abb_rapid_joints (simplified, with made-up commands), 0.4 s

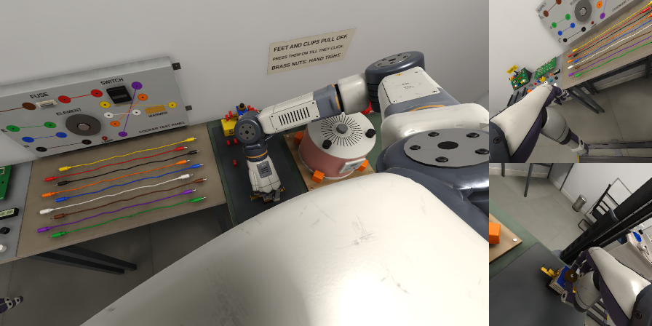R joints 53 54 -94 102 93 -81 -123, 305 -258 851, 0 -1 -100, -98 19 0, 9, tips 17 30 106, 18 63 107, 6 45 63, -10 43 56, -22 41 51. L joints 44 97 -98 133 -1 -36 90, 319 379 932, 0 0 -100, -100 0 0, 96, tips 15 12 123, 21 -106 124, 4 -106 125, -13 -107 122, -28 -104 102. Torso joints 830. Base. Head -34 60. Camera 105 -37 1524, 41 -28 -87, -56 -83 0
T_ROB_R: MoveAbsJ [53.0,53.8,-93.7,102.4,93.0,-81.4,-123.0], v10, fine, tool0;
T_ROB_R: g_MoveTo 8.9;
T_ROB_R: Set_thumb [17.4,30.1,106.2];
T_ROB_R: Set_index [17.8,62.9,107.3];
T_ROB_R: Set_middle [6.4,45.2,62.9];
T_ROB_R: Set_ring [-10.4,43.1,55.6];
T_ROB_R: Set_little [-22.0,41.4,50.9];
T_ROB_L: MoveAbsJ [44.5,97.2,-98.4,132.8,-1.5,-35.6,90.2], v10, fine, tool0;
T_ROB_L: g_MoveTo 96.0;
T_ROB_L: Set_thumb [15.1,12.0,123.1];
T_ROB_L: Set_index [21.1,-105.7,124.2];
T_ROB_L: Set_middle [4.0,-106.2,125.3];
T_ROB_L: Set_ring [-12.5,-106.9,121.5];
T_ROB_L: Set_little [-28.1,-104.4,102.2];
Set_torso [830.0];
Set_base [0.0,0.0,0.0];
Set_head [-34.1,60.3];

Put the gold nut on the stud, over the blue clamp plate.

T_ROB_R: MoveAbsJ [43.3,67.9,-86.7,106.8,103.4,-51.5,-93.8], v150, fine, tool0;
T_ROB_R: g_MoveTo 0.0;
T_ROB_R: Set_thumb [19.0,44.2,99.8];
T_ROB_R: Set_index [20.2,48.7,100.6];
T_ROB_R: Set_middle [6.4,44.6,62.9];
T_ROB_R: Set_ring [-10.2,42.6,55.7];
T_ROB_R: Set_little [-21.4,40.9,51.2];
Set_base [0.1,0.2,0.0];
Set_head [-34.2,60.2];
